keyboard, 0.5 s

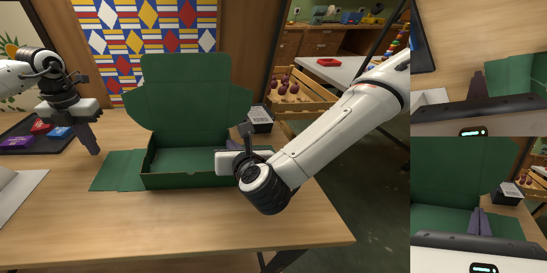R 80 348 376, -5 46 89, 100 0 5, 2. L -345 365 368, 0 100 0, 100 0 6, 0. Base. Camera 1184, 0 64 77, 100 0 0

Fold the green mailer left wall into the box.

R> x2 L> d4 f28
